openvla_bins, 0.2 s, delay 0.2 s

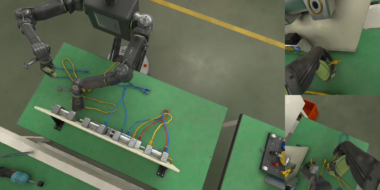R -521 -101 1083, 35 68 64, -75 -21 62, 14, tips 17 26 106, 17 67 108, 7 43 74, -10 40 66, -22 39 59. L -460 84 1243, -38 22 90, -12 -97 19, 1, tips 18 -34 106, 19 -56 107, 7 -44 66, -9 -39 59, -21 -40 53. Base. Camera 2110, 0 -24 -97

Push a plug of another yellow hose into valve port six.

129 128 128 128 128 128 38 128 128 128 128 128 128 128 128 128 128 128 128 128 128 128 163 128 127 140 121 97 0 129 124 125 129 131 124 128 127 127 128 128 128 128 128 128 128 128 128
